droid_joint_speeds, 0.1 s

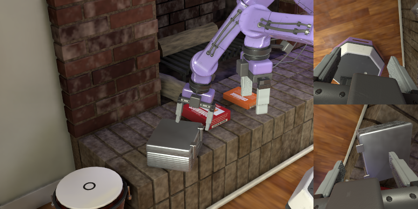R joints 135 -14 -10 105 35 -28 -75, 521 -266 181, 15 -8 -99, 86 -48 17, 88. L joints 123 16 73 98 92 96 -134, 423 -17 371, 0 0 -100, 0 -100 0, 94. Torso joints 326. Camera 850 971 933, -15 -87 -47, -98 20 -5

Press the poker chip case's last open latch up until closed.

[-0.01, 0.02, 0.01, 0.00, -0.05, 0.02, 0.03, 0.06, -0.01, 0.00, 0.00, 0.01, 0.00, -0.01, 0.01, 0.00, 0.005]
